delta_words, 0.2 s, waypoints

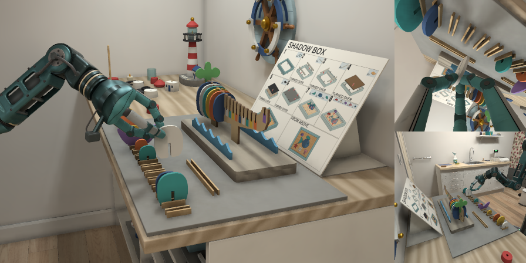R -88 288 865, 73 64 24, -32 0 95, 1, tips 0 -13 153, 6 3 150, -5 3 151. Base. Camera 406, 0 32 95, 100 0 0

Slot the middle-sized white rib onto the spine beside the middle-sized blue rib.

R right 25 up 26 away 43 tipaway 0 open 23t500526484i474485478m527484476 B500500500
